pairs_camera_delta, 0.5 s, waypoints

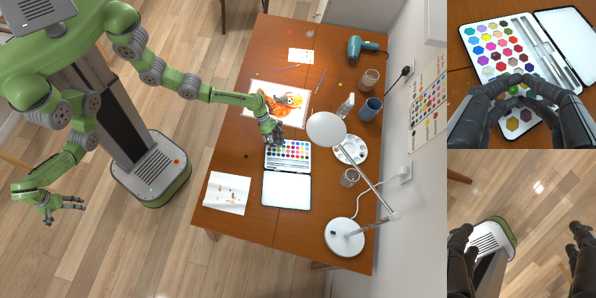R -674 269 1234, 9 50 86, -90 42 -15, 126, tips 18 -74 147, 18 74 147, -18 74 147, -18 -74 147. L 266 -26 1438, 48 76 44, -60 65 -46, 0, tips 18 7 146, 18 -6 146, -18 -11 146, -18 11 146. Base. Camera 1352, -3 -41 -91

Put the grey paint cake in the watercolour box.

R: position x=+0 y=+0 z=+0 | L: position x=+2 y=-2 z=+2 rotation rx=+0.0 ry=-0.1 rz=-0.2 thumb thumb_x=+0 thumb_y=-2 thumb_z=-1 index index_x=+0 index_y=+3 index_z=-1 middle middle_x=+0 middle_y=+3 middle_z=-1 ring ring_x=+0 ring_y=-3 ring_z=-1 | base forward=+0 left=+0 turn_left=+0.0
